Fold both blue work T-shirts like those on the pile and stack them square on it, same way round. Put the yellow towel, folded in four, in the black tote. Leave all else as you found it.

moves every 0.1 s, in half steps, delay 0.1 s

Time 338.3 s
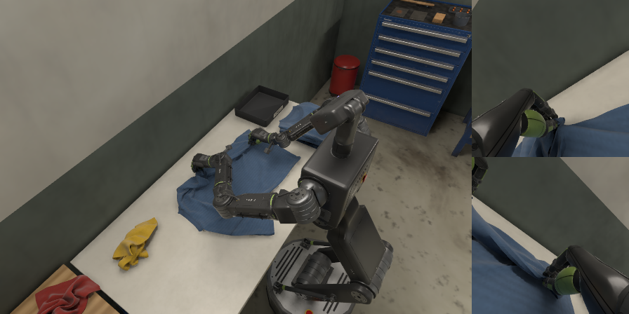C547 R506813576457585532433447551000t515538626i522551626m504551626r487547622l473549610e609752568 L438808530468593517582536456000t515460625i522447626m504449626r487453622l473452609e480757434

L500500500501502502500
L500498497
hold
hold
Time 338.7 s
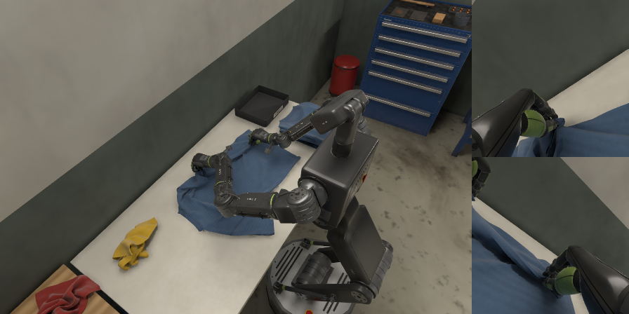C547 R506813576457585532433447551000t515538626i522551626m504551626r487547622l473549610e609752568 L437809531467593518581537455000t515460625i522447626m504449626r487453622l473452609e481757435

R500498497
R500500497
hold
hold
hold
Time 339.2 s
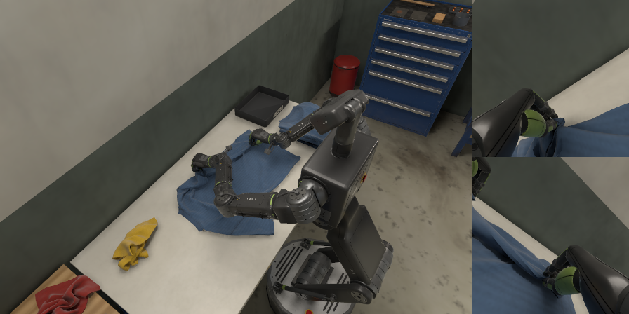C547 R506813576457585532433447551000t515538626i522551626m504551626r487547622l473549610e609752568 L438809531467593518581537455000t515460625i522447626m504449626r487453622l473452609e481757435

L503498498
L505498496
L508498494
L508496494t502481493l500499500
L505496496500498500500t501487495i498508497m500502498r500497500l499496500
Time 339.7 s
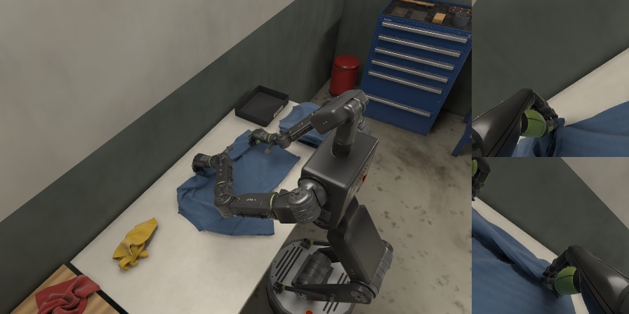C547 R506813576457585532433447551000t515538626i522551626m504551626r487547622l473549610e609752568 L439809531467593518581537455000t515460625i522447626m504449626r487453622l473452609e481758435

L500496497t501495497i499502498m500498499r500493500l500495500
L500496497t500512499i499487499m500487499r500479502l499482501
L500492497t500504499i500496499m500494500r500492500l500494500
L500474493501502502500t500516500i500484499m500484500r500488499l501489500
